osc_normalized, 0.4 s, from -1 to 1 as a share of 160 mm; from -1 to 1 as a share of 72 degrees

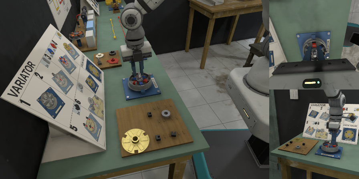R 575 -27 56, -1 0 -100, -97 -22 1, 19. Camera 531 534 451, 9 -75 -66, -100 -4 -9

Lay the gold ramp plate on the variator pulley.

[-0.001, 0.219, 0.261, 0.000, -0.001, -0.053, 0.31]
